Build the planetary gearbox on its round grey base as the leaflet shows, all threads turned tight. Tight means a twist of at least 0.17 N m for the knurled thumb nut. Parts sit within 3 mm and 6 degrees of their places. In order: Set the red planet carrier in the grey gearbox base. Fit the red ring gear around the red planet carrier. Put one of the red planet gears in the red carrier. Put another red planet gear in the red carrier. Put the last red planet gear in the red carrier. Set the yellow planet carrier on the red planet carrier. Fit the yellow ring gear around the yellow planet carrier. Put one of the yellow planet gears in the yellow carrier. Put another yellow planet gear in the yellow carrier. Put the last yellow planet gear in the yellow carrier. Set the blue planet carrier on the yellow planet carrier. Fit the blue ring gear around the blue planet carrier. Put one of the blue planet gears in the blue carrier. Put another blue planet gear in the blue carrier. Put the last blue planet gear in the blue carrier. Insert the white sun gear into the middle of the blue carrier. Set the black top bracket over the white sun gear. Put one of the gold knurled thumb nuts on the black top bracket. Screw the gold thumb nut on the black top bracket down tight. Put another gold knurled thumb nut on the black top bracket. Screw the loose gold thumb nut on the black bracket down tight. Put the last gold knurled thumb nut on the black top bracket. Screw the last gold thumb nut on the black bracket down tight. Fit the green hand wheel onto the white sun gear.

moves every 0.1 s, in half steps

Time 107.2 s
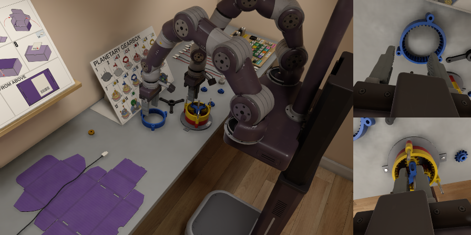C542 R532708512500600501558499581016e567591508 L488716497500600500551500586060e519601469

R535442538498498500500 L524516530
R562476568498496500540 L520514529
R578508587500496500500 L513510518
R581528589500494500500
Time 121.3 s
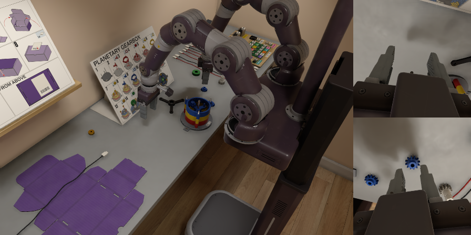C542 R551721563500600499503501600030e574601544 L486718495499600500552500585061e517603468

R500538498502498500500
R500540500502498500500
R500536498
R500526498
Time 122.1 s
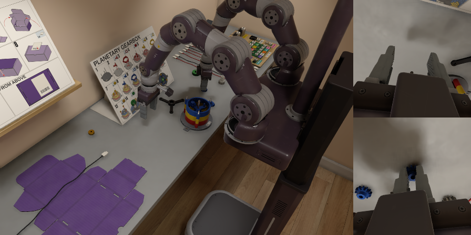C542 R551731563500600501502499600016e571609546 L486718495499600500552500585061e517603468

hold
R500494498
R501476492500498500500
R499456480500494500500
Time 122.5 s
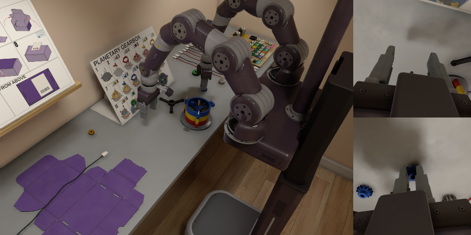C542 R551731563500600500502500600016e571607545 L486719495499600500552500585061e517603468

R495440451500488500500
R492430420500480500500
R489426399500474500500
R489426389498470500500
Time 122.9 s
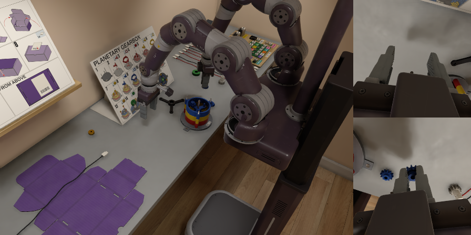C542 R549716549500600502489498599016e573595533 L486718495500600500552500585061e517603468

R489426385498470500500
R489430385498470500500
R488434383496470497500
R487446385496472497500
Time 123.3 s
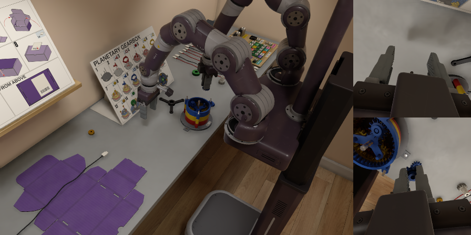C542 R547702525500600502468498595016e578583515 L486718495500600500552500585061e517603468

R491482401498478500500
R493520428498484500500
R496544461
R500546486
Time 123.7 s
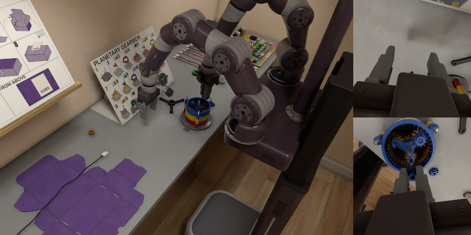C542 R545703510501600501457499590016e576584507 L486718495499600500552500585061e517603468

R502530498498500502500
hold
hold
hold
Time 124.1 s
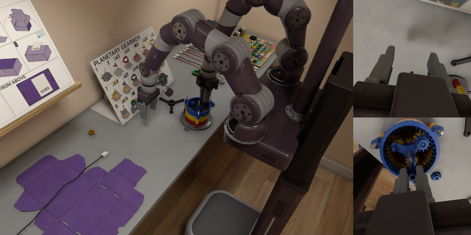C542 R545707510500600500457500590016e574586507 L486718495499600500552500585061e517603468

R502506498500494500500
R500512498500490500500
R500516498
R502516498
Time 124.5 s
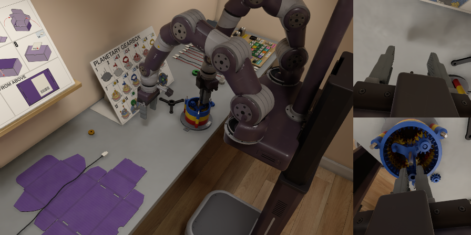C542 R545709509500600500453500588016e572588507 L486719495500600500552500585061e517603468

R502516498
R502512500498498502500
R502508500
R502502500500500500500
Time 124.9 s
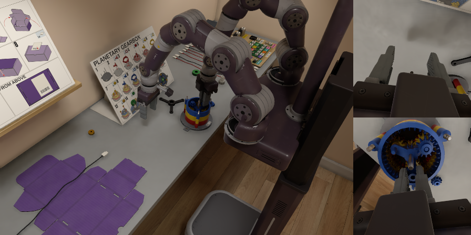C542 R545712509500600499452501588016e570590508 L486718495499600500552500585061e517603468

hold
R502498498
R504500499
R504504501500504500500
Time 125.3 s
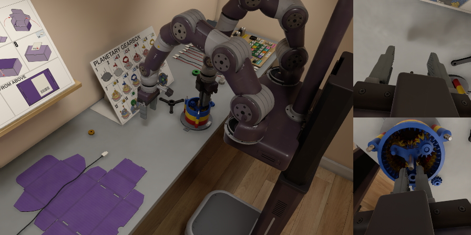C542 R545712509500600500452500588016e570590508 L486718495500600500552500585061e517603468

R502510502500508500510
R502508500500506500507
hold
hold
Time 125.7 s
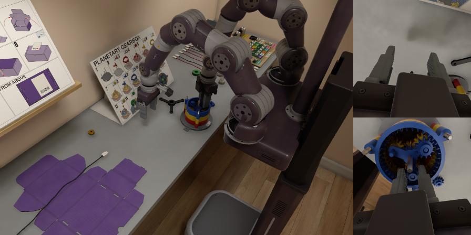C542 R545714510500600500456500590023e569591508 L486719495500600500552500585061e517603468

R502494500
R502478500
R502458500
R505438507500496500500
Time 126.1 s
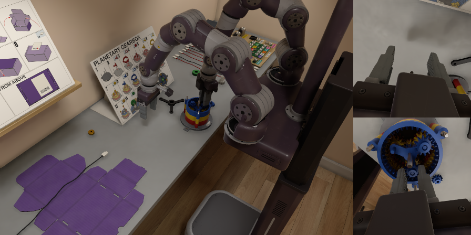C542 R545711510500600500455500590023e572588508 L486719495500600500552500585061e517603468

R511430518500490500533
R531456547500472500500
R547496576500454500500
R553530587500444498500
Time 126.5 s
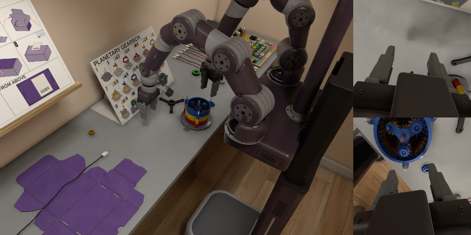C542 R550701519499600499440500580056e580581513 L487718495499600500552500585061e517603468

R548548584500442500500
R541564565500446500500
R529572545502452500500
R520562529502462500500
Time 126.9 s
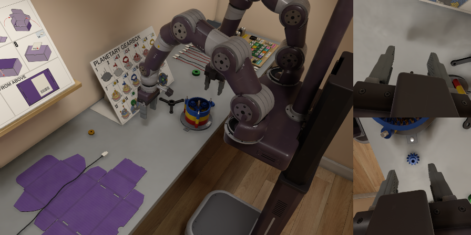C542 R558714533500600499414501551056e576590525 L486718495499600500552500585061e517603468

R513544518502472500500
R509524507
hold
R504500499
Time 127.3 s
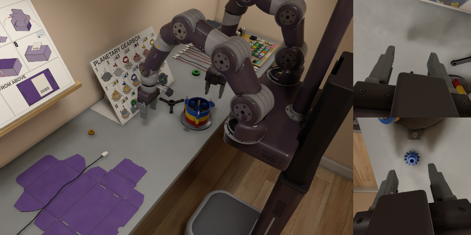C542 R560720535500600499409500540056e574595528 L486718495499600500552500585061e517603468

hold
R502502500500500500475
R500514500
R502528498
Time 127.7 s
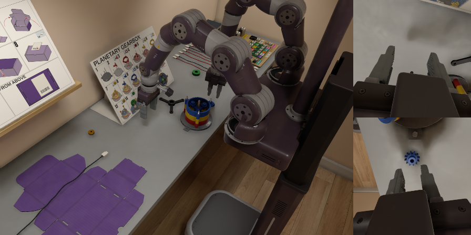C542 R560721535500600499408500540031e573596529 L486718495499600500552500585061e517603468

R502538498502500500500
R502542498e487542504 Le500502502
R500536498
R502526498
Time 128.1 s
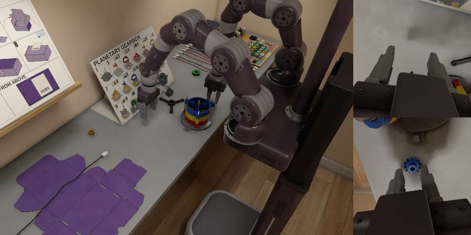C542 R560730535500600500409500540031e570603530 L486719495499600500552500585061e517603468

R502512498
R502504500500500500478
hold
hold
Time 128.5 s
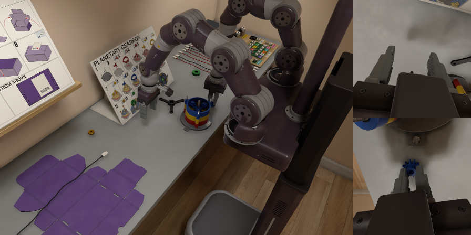C542 R560731535500600500409500540016e570605530 L486718495499600500552500585061e517603468

hold
R500494498
R500476498
R501454496
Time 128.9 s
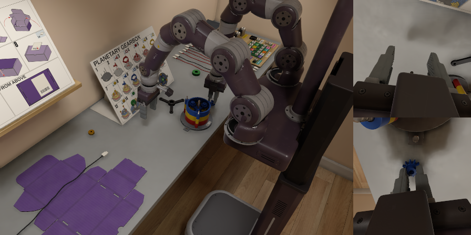C542 R560728535500600500408500540016e570603530 L486719495500600500552500585061e517603468

R494428485500494500500
R484408471500486500500
R476394458500480500500
R470392447498478500500
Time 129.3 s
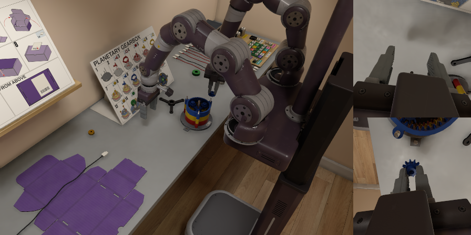C542 R557712531499600501406499533016e578589521 L486718495500600500552500585061e517603468

R458410429498476498500
R447436411498476498500
R439460397498476500500
R441482398498478500500
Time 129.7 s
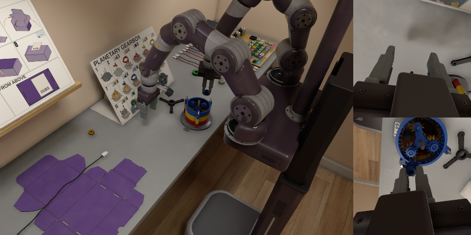C542 R547698513500600501401500516016e582581508 L486718495499600500552500585061e517603468

R452512418498484502500
R468538444498488502500
R486550472
R498546490
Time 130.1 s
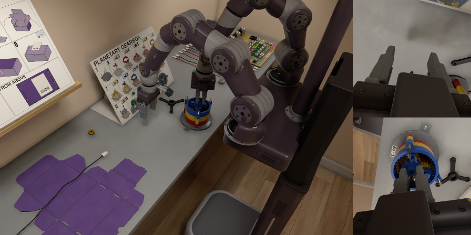C542 R539705501500600501400500507016e574586502 L486719495499600500552500585061e517603468

R502528498
R502510500
hold
hold
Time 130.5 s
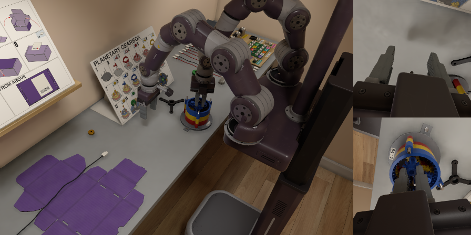C542 R539707501500600500400500507016e572588502 L486718495499600500552500585061e517603468

R500504500498496500500
R498510500498492500500
R500514500
R500516500500496500500
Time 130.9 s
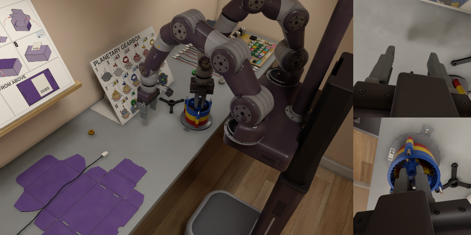C542 R539710501500600499400500504016e570590502 L486719495500600500552500585061e517603468

R502516500
R502514500
hold
R502502498
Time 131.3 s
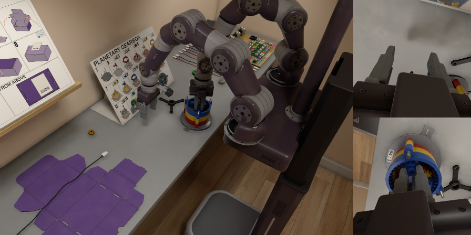C542 R539712501500600499400500503016e569592502 L486718495500600500552500585061e517603468

hold
hold
R502504500500506502500
R504510503500510502510
R504508501500508500507
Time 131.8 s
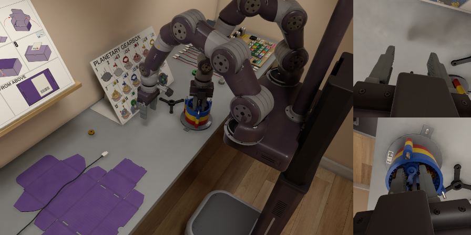C542 R539714501500600499400500507026e568593502 L486718495500600500552500585061e517603468

hold
hold
R502496500
R502476500
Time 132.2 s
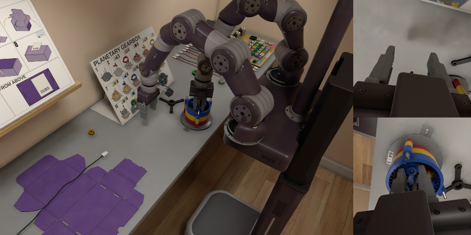C542 R539713501500600499400500508023e568593502 L486719495500600500552500585061e517603468

R504454503
R508432513502504500500
R517428531502510500533
R534456566500518500500
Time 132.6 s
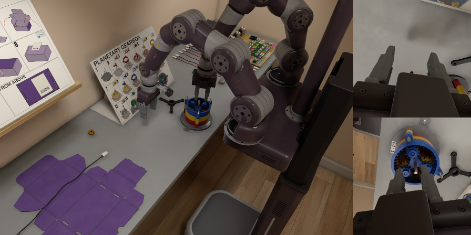C542 R540702504499600500401499511031e576584504 L486718495500600500552500585061e517603468

R550490599500526500500
R557512616500532498500
R559518618500534498500
R561522619502534498500
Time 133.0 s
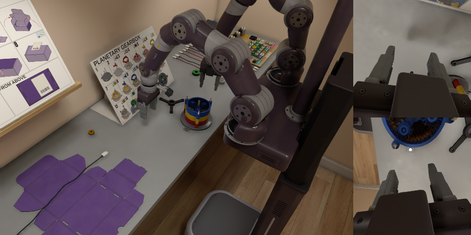C542 R550702526500600499405500531056e581583517 L486719495500600500552500585061e517603468

R561524619502534500500
R561524617502532498500
R559524616502532498500
R561526619502534498500
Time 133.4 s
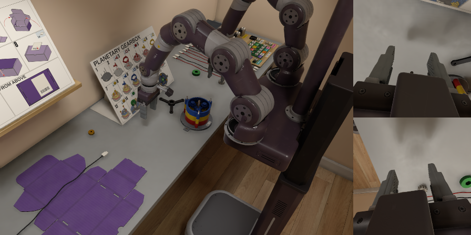C542 R562707551499600499415500552056e585587533 L486718495499600500552500585061e517603468

R559526616504532499500
R556524610504530499500
R551522601502528498500
R540516579502524498500
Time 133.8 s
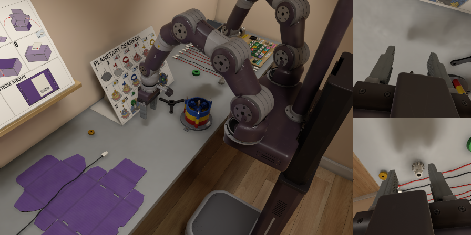C542 R573712573500600499428501569056e591593548 L486718495499600500552500585061e517603468

R530510557504516499500
R516504529504508499500
R507500509
R502500498500502500500
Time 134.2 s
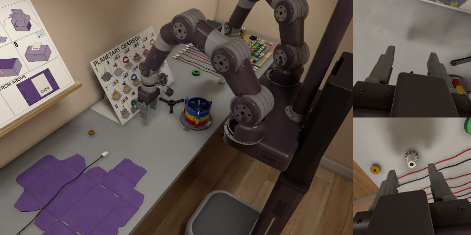C542 R577714581500600500433500574056e593595552 L487718495499600500552500585061e517603468

hold
hold
hold
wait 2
R499498496
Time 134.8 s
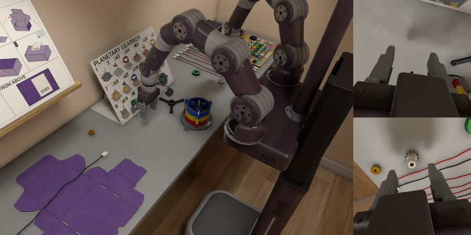C542 R577714581500600500434500575056e593595552 L487718495499600500552500585061e517603468

hold
hold
hold
R502514498502500500474
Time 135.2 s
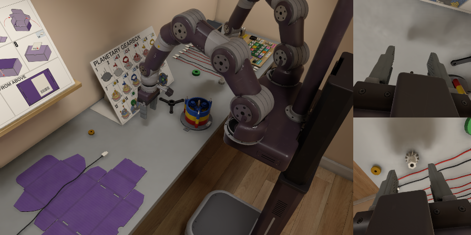C542 R577714581500600500434500575056e593595552 L486718495499600500552500585061e517603468

R504530499
R504538499500498500500
R504538499
R504534499
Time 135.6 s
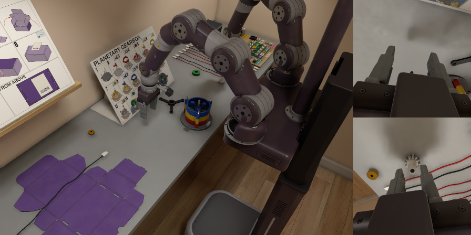C542 R578722581500600500433500574030e592601555 L486718495499600500552500585061e517603468

R502526498
hold
R500502498502500500479
hold
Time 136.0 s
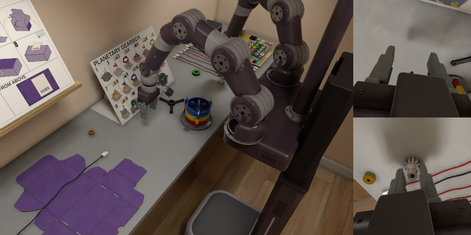C542 R578725581500600500433500574028e591604557 L487718495499600500552500585061e517603468

R501498496500500500500
hold
R500496498500500500493
R499480494
R493462483500502500500
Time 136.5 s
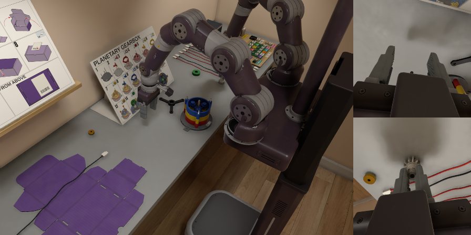C542 R577724581500600500433500574015e591602556 L486719495499600500552500585061e517603468

R478452456500504500500
R465450428500508500500
R455452408500510500500
R451452399498510500500
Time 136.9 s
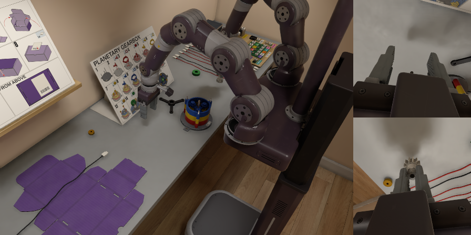C542 R572715571500600501436499577015e588593545 L487718495499600500552500585061e517603468

R449452397498512500500
R449452397498512500500
R447452395498512502500
R447452395498510502500
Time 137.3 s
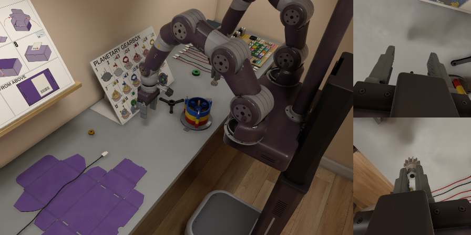C542 R560704547500600501444499583015e585584528 L486718495500600500552500585061e517603468

R449454397498510502500
R447452397498512500500
R447454397498512500500
R449458397498510500500
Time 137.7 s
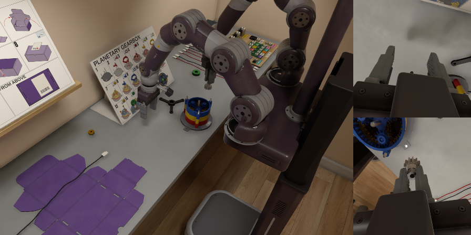C542 R549695526501600502450499587015e585579514 L486718495500600500552500585061e517603468

R451468399498510502500
R455480410498510502500
R467504436
R483524465
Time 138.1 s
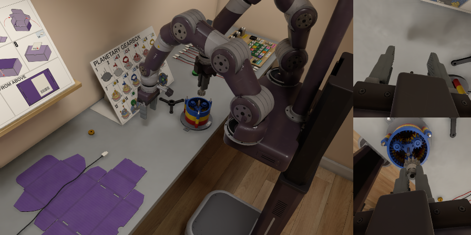C542 R540691508500600501456499590015e582579505 L486718495499600500552500585061e517603468

R494522487498502502500
hold
hold
hold
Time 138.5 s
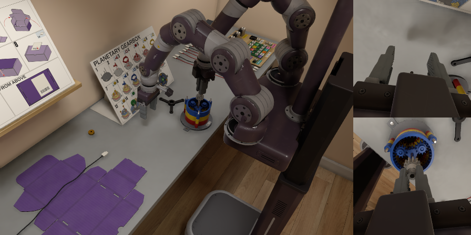C542 R539694507500600500456500590015e580580505 L486719495499600500552500585061e517603468

hold
hold
hold
R502500502
hold
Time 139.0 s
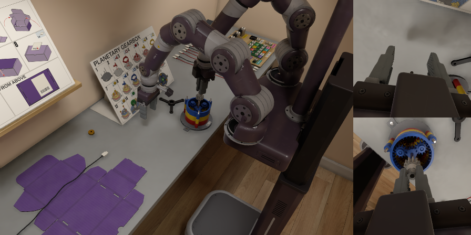C542 R539694507500600500456500590015e580580505 L486719495500600500552500585061e517603468

R502498500
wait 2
R502506498498502500500
R502512498496506501500
R502516498
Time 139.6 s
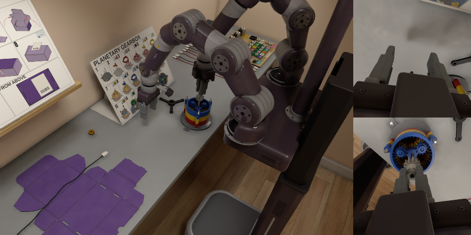C542 R539696507500600499458501591015e579581506 L486718495499600500552500585061e517603468

R504514499
R502512498
R502512498
hold
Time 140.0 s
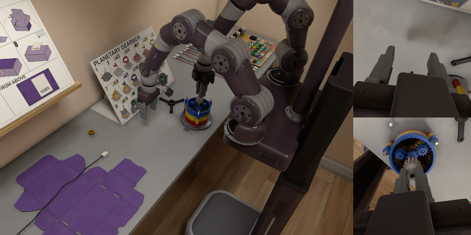C542 R539698507499600499459501591015e578583506 L486719495499600500552500585061e517603468

hold
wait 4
R504498499
hold
hold
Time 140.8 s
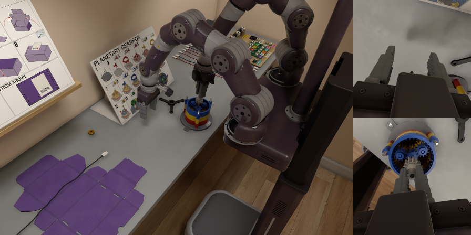C542 R539699507499600499459501591015e578583506 L486719495500600500552500585061e517603468

R502514498
R502528498498500500500
R502534498
R504530499
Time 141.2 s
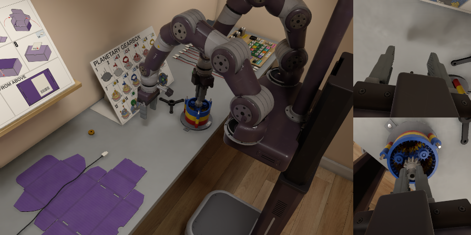C542 R539704507499600498459501591015e574586506 L486718495499600500552500585061e517603468

R504526499
R502520498
hold
hold
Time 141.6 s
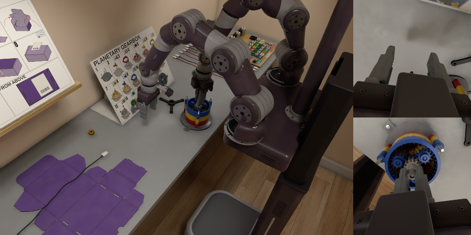C542 R539708507499600498459501591015e572589506 L486718495499600500552500585061e517603468

hold
R504500499500500500510
hold
R502494498 L504498503
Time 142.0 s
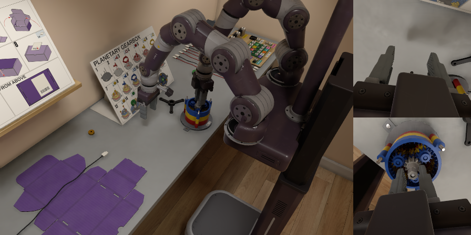C542 R540708507499600498459501591025e572589506 L486718495500600500552500585061e517603468

R502474500 L514500516
R507456507502500498500 L527502537
R535462534 L543504561
R563478562502502498531 L557504580500500500500
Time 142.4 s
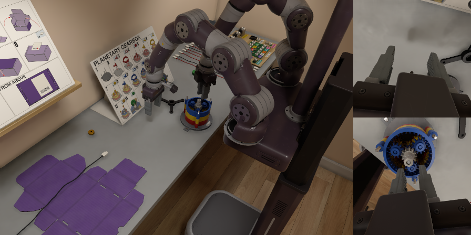C542 R544701511500600499459501591025e577584507 L492719504499600500552500585061e520605473

R585500582 L567506593
R593518591500502500500 L571508602
R597532592 L568508597500500498500
R595538590500504498500 L561506588
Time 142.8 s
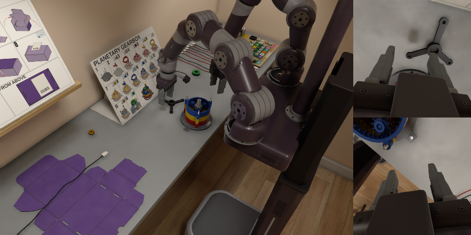C542 R560705528499600499460501592056e584582518 L505721521500600499552501586061e529610484

R592540587 L546504568
R593542589502504498500 L533502548
R594542587 L519500523
R594542587502502498500
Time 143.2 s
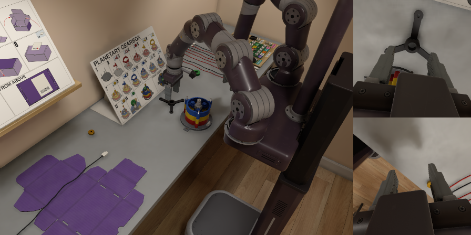C542 R579713546500600498462501593056e590588535 L512722532500600499552501586061e534614489

R588540584502502500500
R580534575502504500500
R566528561
R547520540
